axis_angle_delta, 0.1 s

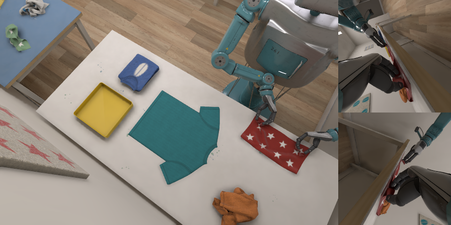R 365 109 22, 92 0 -40, 1 100 3, 27, tips 15 26 124, 21 68 126, 4 68 125. L 376 360 23, 91 0 -40, -2 100 -4, 27, tips 15 -26 125, 21 -68 126, 4 -68 126. Base. Camera 941 -15 1196, -25 -25 -94, -62 79 -5

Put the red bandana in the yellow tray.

right position: 0.0 0.0 0.0; gripper: 2.8; thumb: 0.0 -0.1 0.0; index: 0.0 0.0 0.0; middle: 0.0 0.0 0.0
left position: 0.0 0.0 0.0; gripper: 2.8; thumb: 0.0 0.1 0.0; index: 0.0 0.0 0.0; middle: 0.0 0.0 0.0
base: -0.7 0.0 0.0
